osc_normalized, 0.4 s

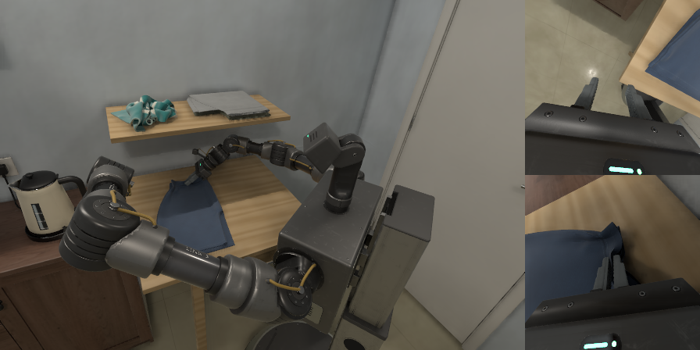R 777 -191 835, 50 56 -66, 72 -69 -4, 6. L 561 325 949, 0 0 -100, -34 -94 0, 50. Base. Camera -48 624 1623, 39 -75 -54, -86 -50 7

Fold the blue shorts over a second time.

[-0.078, 0.050, 0.162, 0.093, -0.156, -0.061, 0.86, 0.000, 0.000, 0.000, 0.000, 0.000, 0.000, 0.09, 0.000, 0.000, 0.000]
